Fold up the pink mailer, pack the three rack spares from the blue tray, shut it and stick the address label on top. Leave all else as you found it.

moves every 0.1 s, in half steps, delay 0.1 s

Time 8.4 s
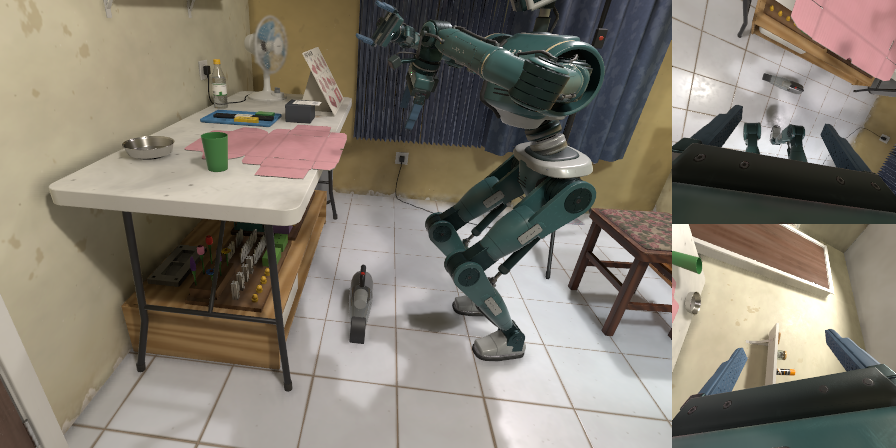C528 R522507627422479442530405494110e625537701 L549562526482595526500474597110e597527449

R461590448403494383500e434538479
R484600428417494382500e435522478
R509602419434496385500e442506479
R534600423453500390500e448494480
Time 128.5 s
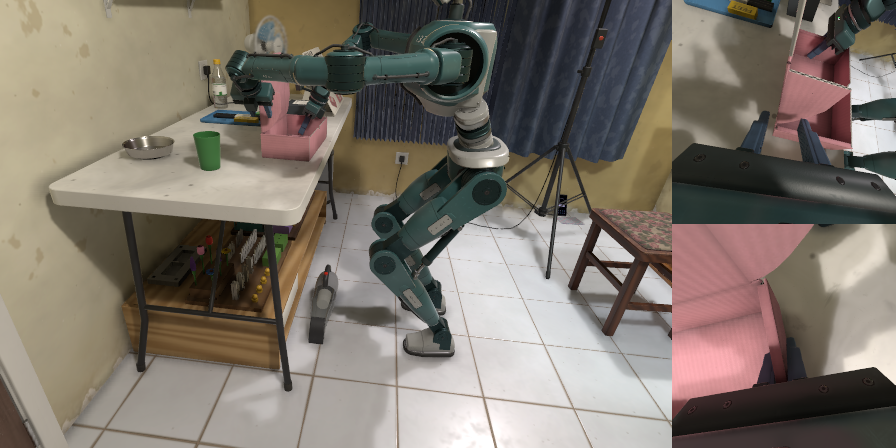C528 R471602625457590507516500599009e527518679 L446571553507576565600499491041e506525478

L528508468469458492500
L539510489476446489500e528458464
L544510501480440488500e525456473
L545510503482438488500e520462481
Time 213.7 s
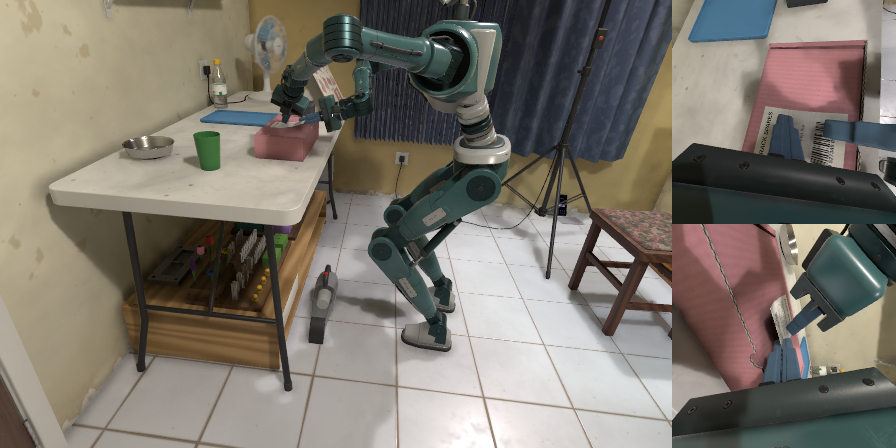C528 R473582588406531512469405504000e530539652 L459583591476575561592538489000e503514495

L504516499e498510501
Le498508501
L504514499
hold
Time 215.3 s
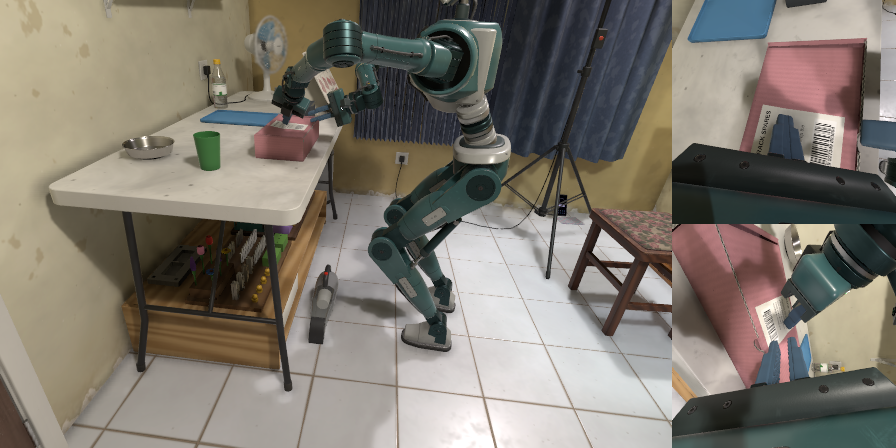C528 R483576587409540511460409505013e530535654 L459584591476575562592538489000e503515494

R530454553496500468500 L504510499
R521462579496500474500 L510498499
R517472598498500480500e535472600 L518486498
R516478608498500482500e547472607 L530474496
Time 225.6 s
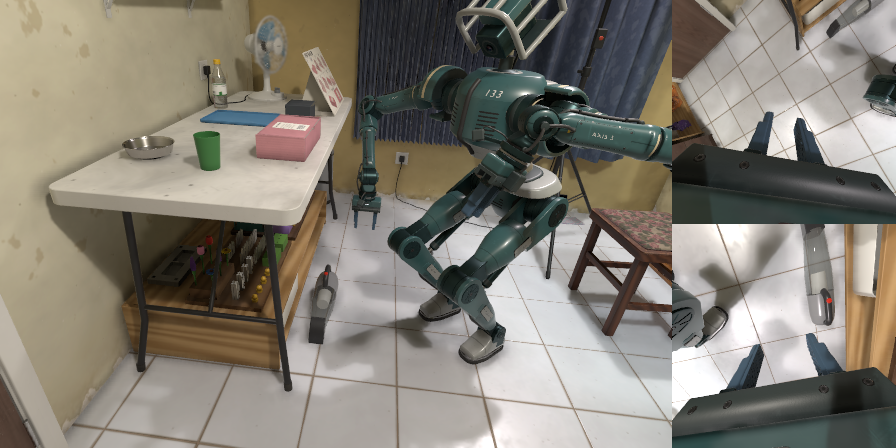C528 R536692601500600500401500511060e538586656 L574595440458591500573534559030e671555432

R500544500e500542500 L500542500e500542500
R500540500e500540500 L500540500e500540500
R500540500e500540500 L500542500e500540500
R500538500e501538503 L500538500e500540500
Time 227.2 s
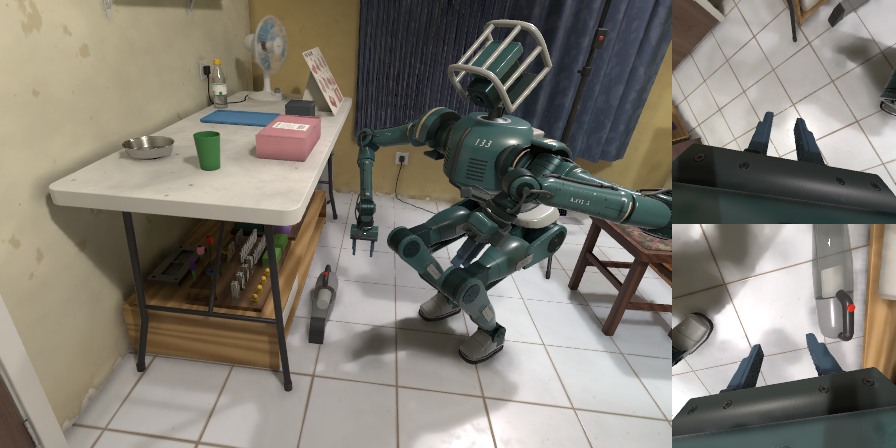C528 R537722601500600500401500511060e538615656 L574625440458591500573534559030e671585432

hold
R500502500
hold
R486506501
R464514504
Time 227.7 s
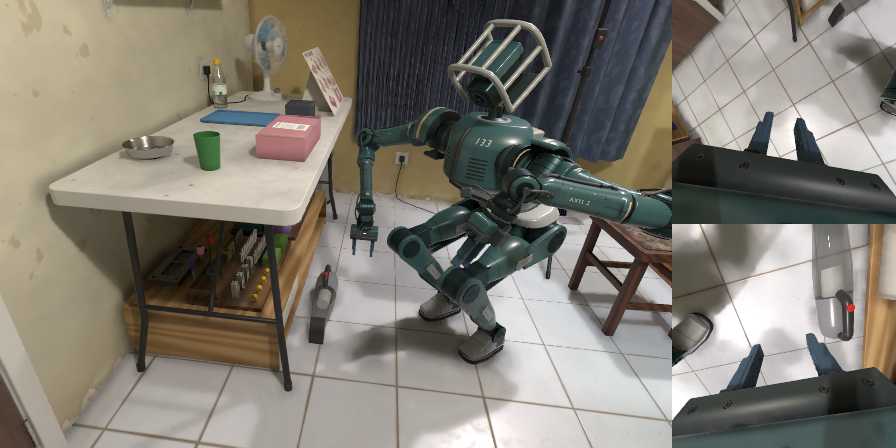C528 R537722602500600500401500511060e538615656 L574625440458591500573534559030e671585432

R439522504
R419530507
R405534508
R400536508499500502500
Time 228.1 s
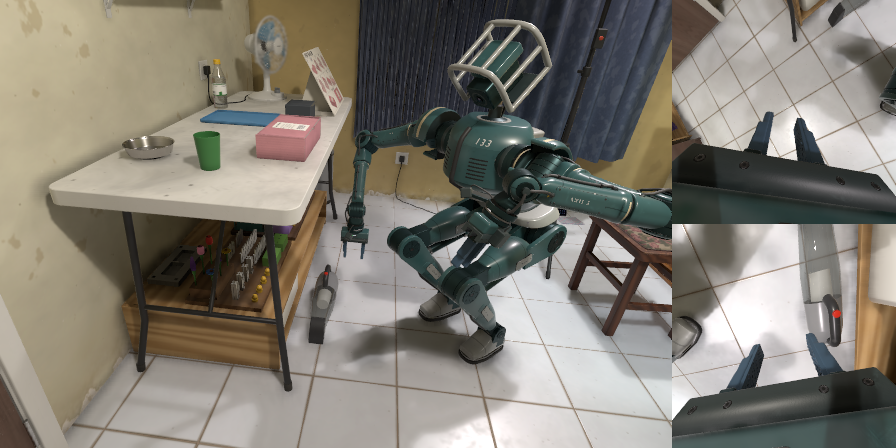C528 R522728603501600500401501511060e535618651 L574625440458591500573534559030e671585432

R404538510
R413544510
R435552506
R464562504
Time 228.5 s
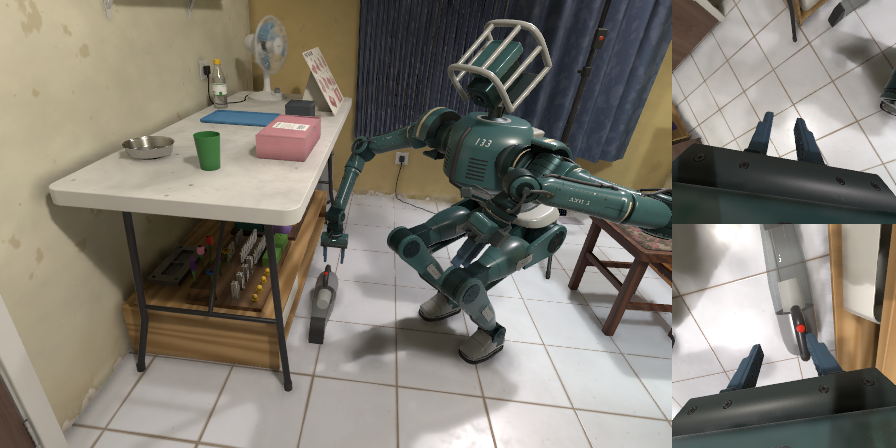C528 R505735605500600500401500511060e532622644 L574625440458591500573534559030e671585432

R485566503
R495562502
R499558502
R499556502
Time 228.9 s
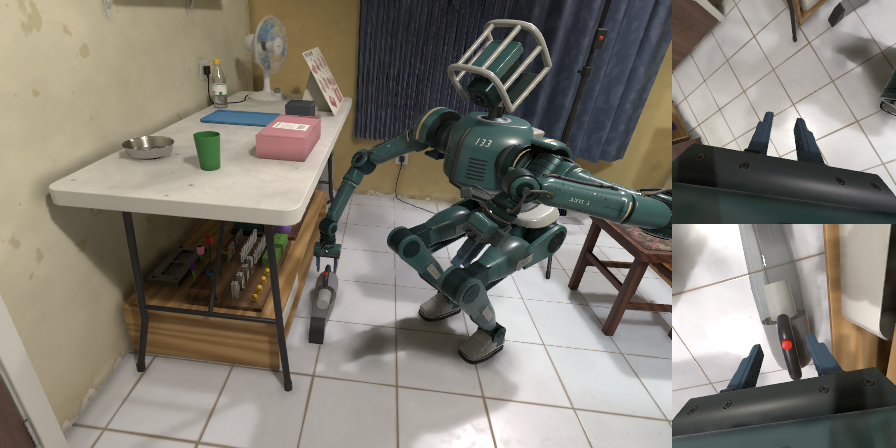C528 R499750605500600500401500511060e534635632 L574625440458591500573534559030e671585432

R499548502
R500536500
R502520501
R500508500
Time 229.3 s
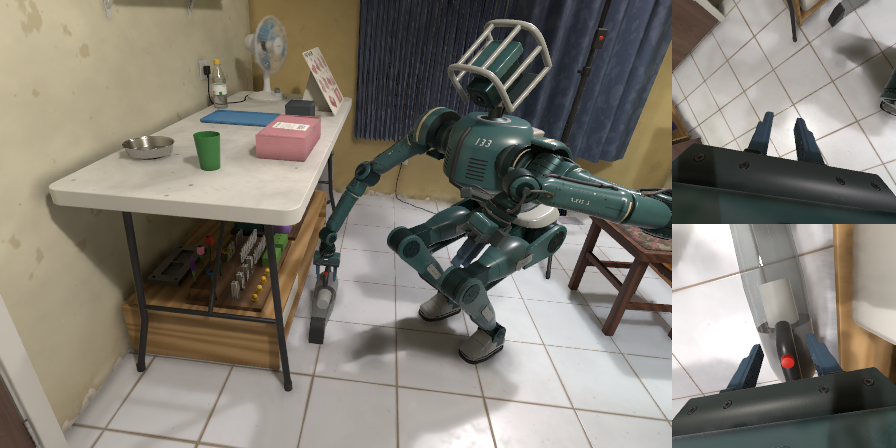C528 R499759605500600500401500511060e537642626 L574625440458591500573534559030e671585432

hold
R500500500502500501460
R502500501502500501460
R500500500500500500460
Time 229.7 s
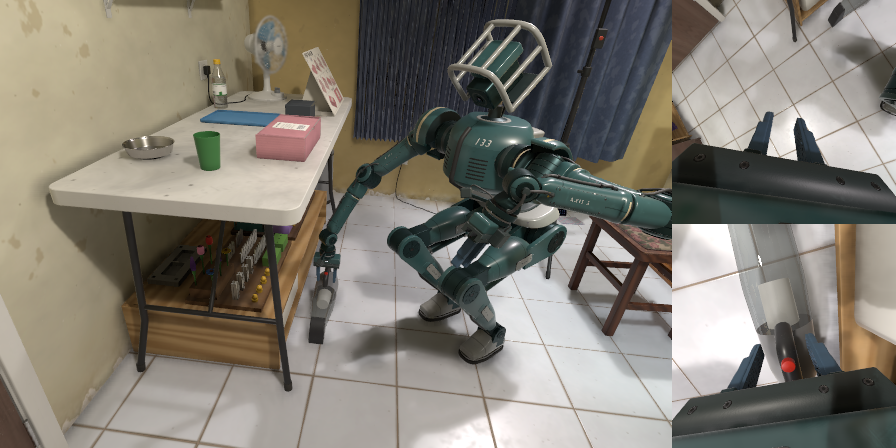C528 R499760605500600500401499511050e537643625 L574625440458591500573534559030e671585432

R500500500500500500460
R500500500500500500464
hold
hold
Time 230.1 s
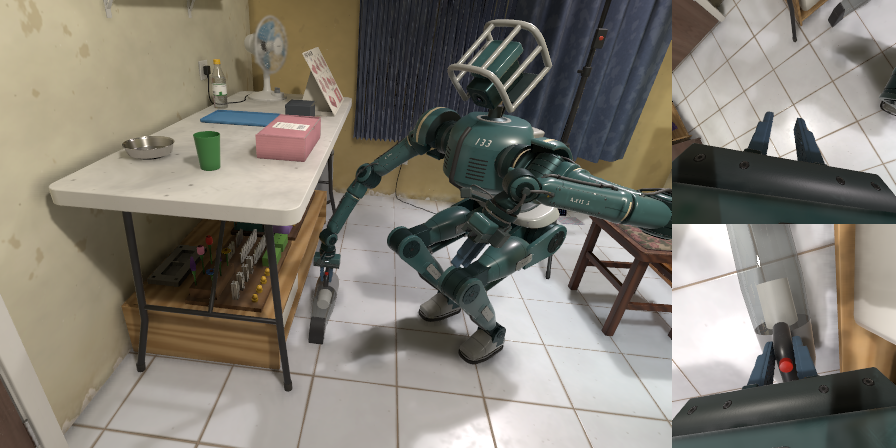C528 R499760605499600500401499511025e537643625 L574625440458591500573534559030e671585432

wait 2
R500498500
R500496500
R500490500
R500484500e487480511
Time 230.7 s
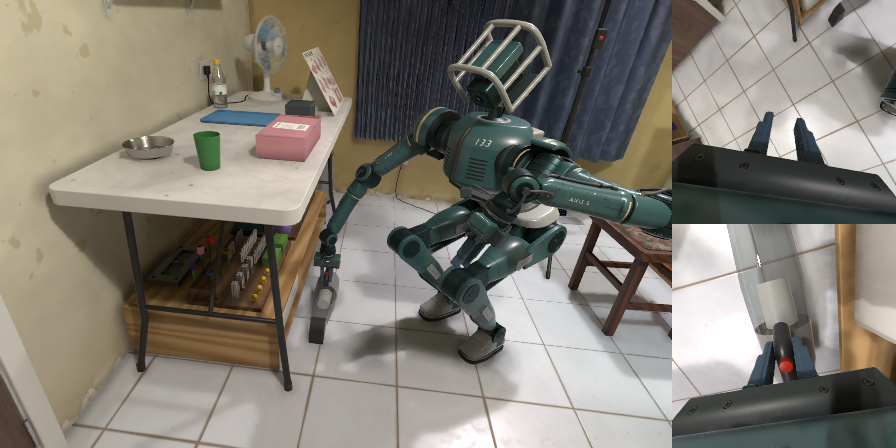C528 R500760605500600500401500511025e537642625 L574625440458591500574534559030e671585432

R496478500
R495480497
R496486498
hold
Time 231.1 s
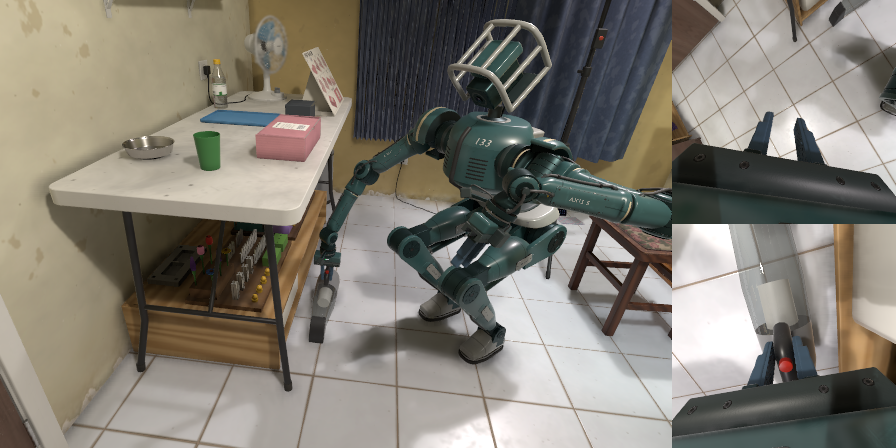C528 R500757605500600501401500511025e535639627 L574625440458591500574534559030e671585432

hold
R498486499
hold
R498490499496500500500
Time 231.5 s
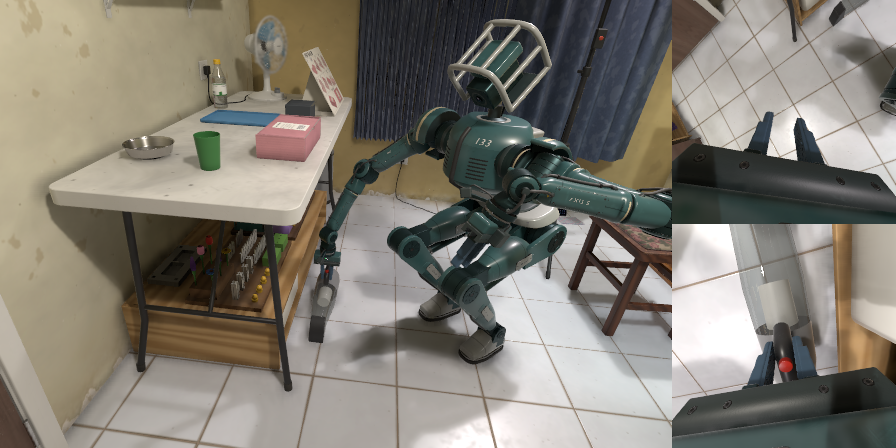C528 R500756605500600501401500511025e535639627 L574625440458591500574534559030e671585432

hold
hold
hold
R498494499
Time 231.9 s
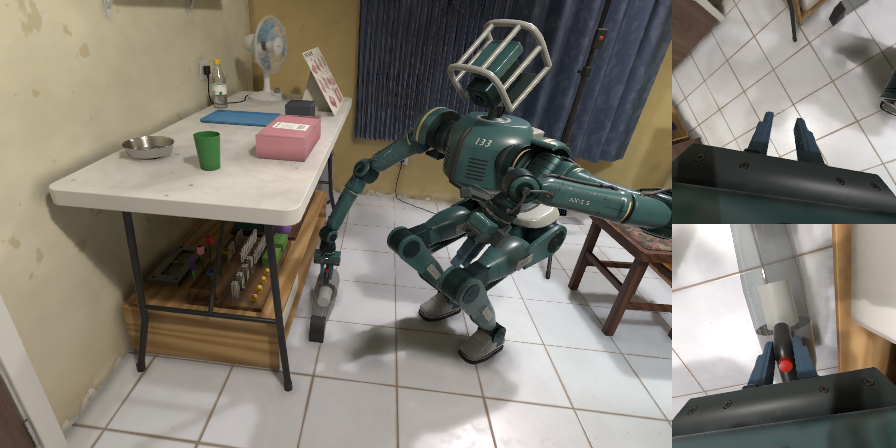C528 R500756605500600500401500511025e535639628 L574625440458591500574534559030e671585432

R500494500
R507494499
R518494500
R529494502
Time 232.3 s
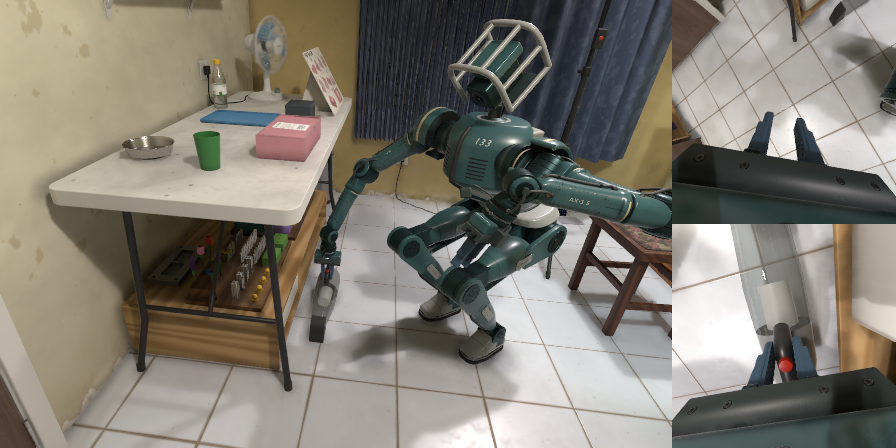C528 R501756605500600500401500511025e535638629 L574625440458591500574534559030e671585432

R538494502
R545494501
R553494503
R557494503
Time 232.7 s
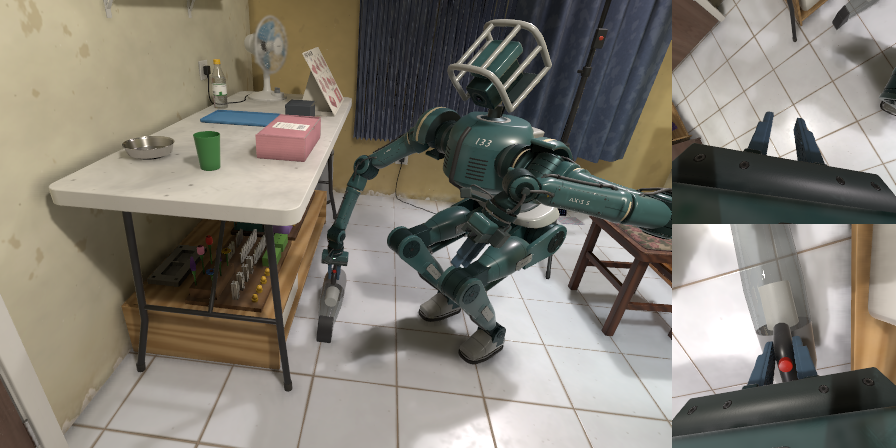C528 R509756606500600500401500512025e535636633 L574625440458591500574534559030e671585432

R560494503
R560494503
R559496504
R561496505
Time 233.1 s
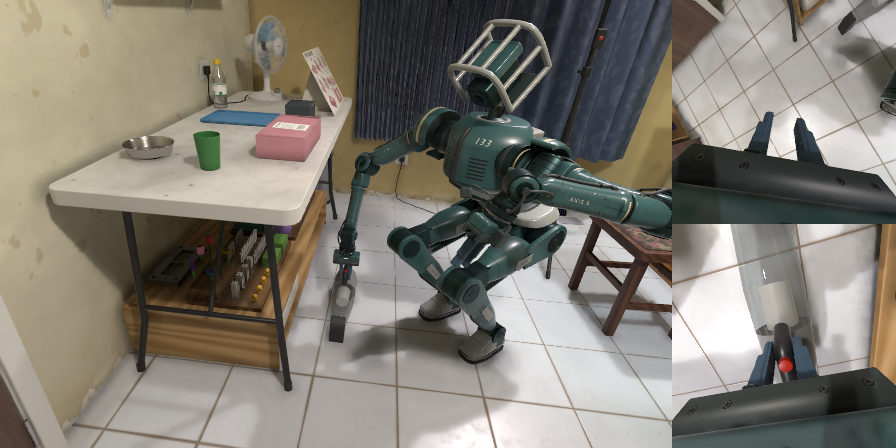C528 R523756607499600500401500512025e538635640 L574625440458591500573534559030e671585432

R559496504
R555498502e508504511
R548500503
R539504503
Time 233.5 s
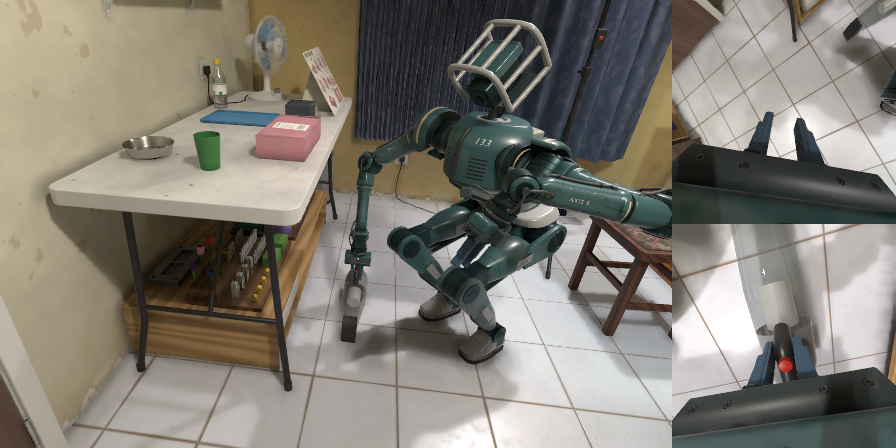C528 R535757607499600498401499512025e540635643 L574625440458591500573534559030e671585432

R529510504503498499500
R518512500505496498500
R511510501
R504506500
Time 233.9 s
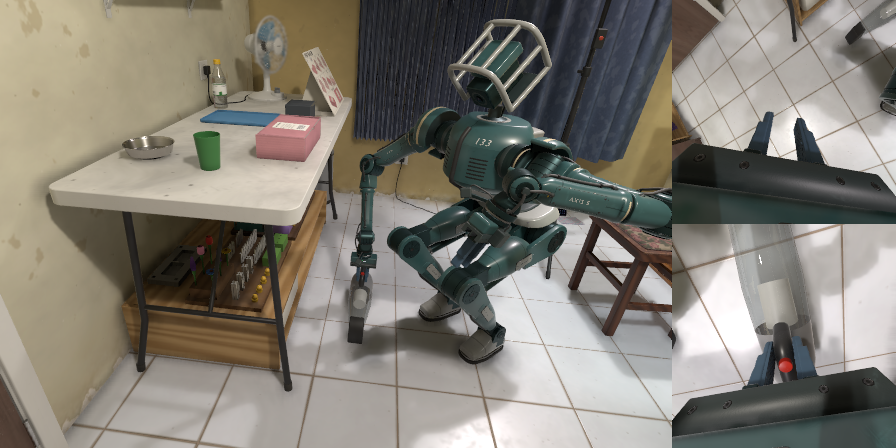C528 R539759607500600500401500511025e542638642 L574625440458591500573534559030e671585432

R504510502
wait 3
R503506504
R504508502502500501535
hold
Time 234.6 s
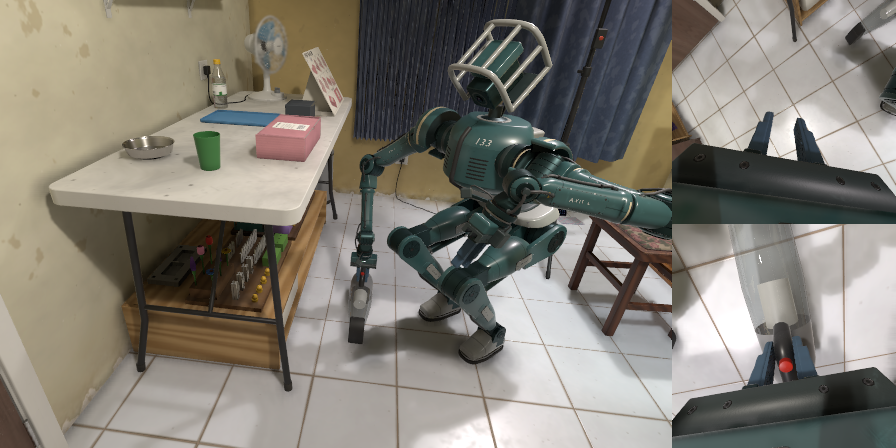C528 R539759607500600500401500511025e542638642 L574626440458591500573534559030e671585432

hold
hold
hold
hold
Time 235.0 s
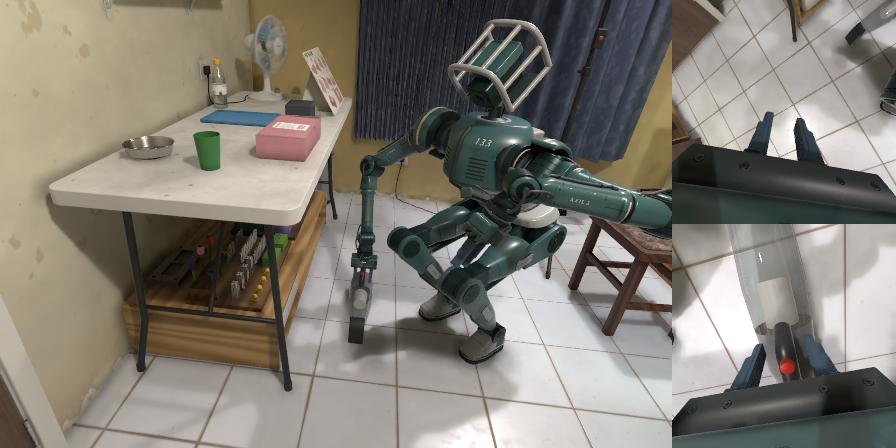C528 R539760607500600500401500511058e542638642 L574625440458591500573534559030e671585432

R500496500
R500480500
R499460502
R499440502
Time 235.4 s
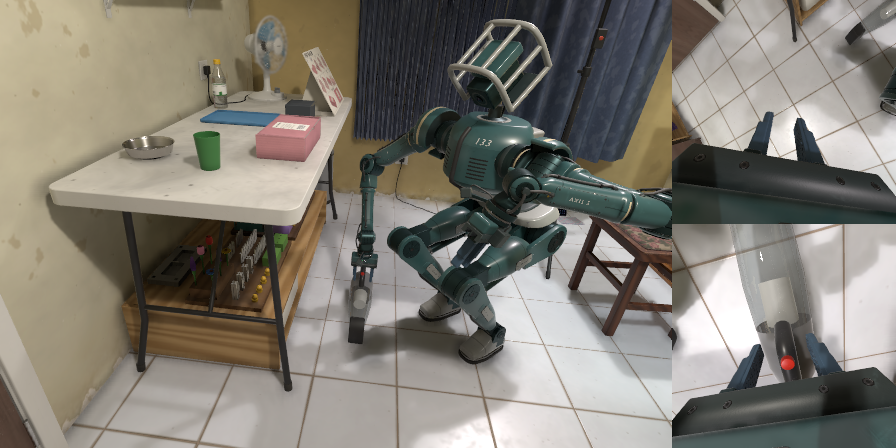C528 R540757607500600500401500511060e542637643 L574625440458591500573534559030e671585432

R500424500
R500408500
R500396500
R501390498
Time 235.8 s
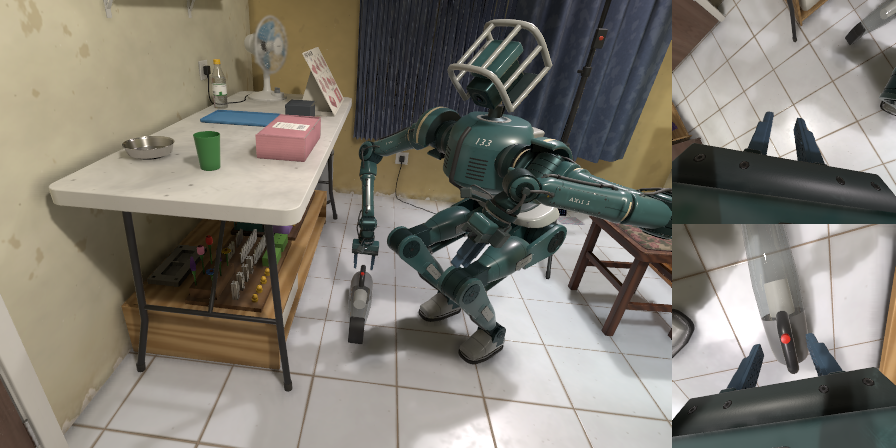C528 R539737608499600500401499511060e541623655 L574625440458591500573534559030e671585432

R503392499
R502410501
R500434500
R500466500
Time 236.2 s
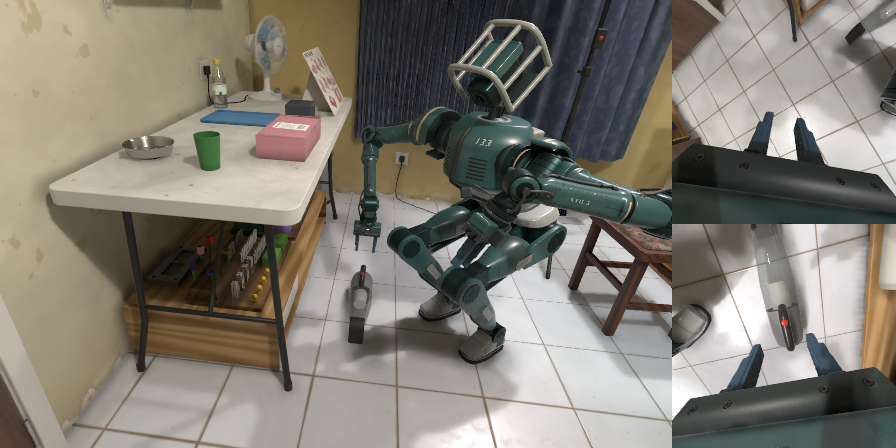C528 R540719608499600500401499511060e542613661 L574625440458591500573534559030e671585432

R500488500
hold
hold
hold
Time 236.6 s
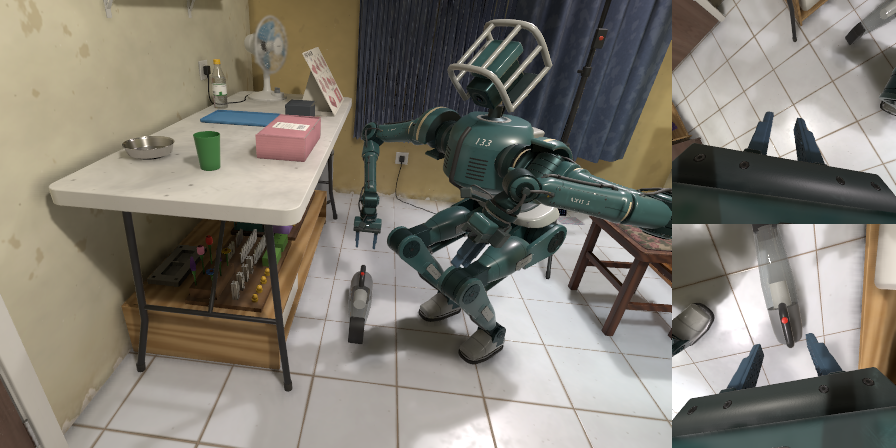C528 R540716607499600500401499511060e543611663 L574625440458591500573534559030e671585432

hold
hold
hold
hold
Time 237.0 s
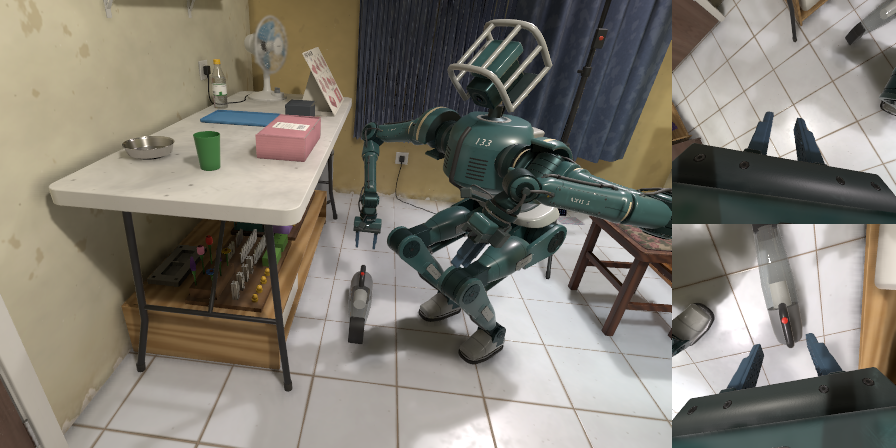C528 R540716607499600500401499511060e543611663 L574625440458591500573534559030e671585432

hold
hold
hold
hold
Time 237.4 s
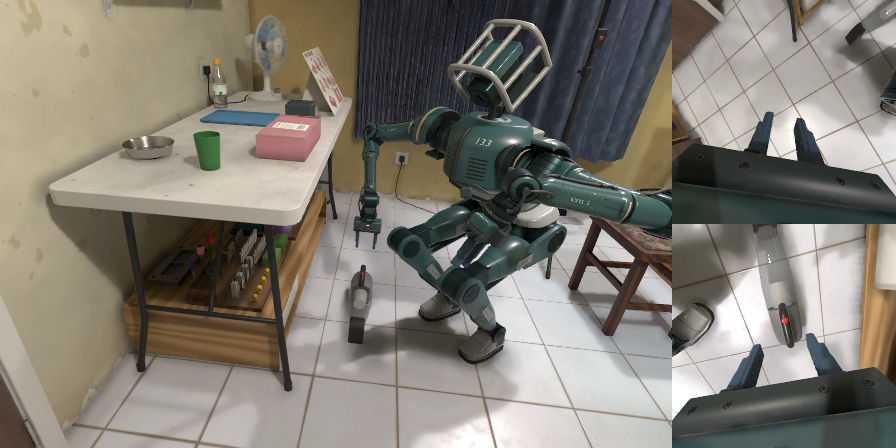C528 R540716607499600500401499511060e543611663 L574625440458591500573534559030e671585432

done
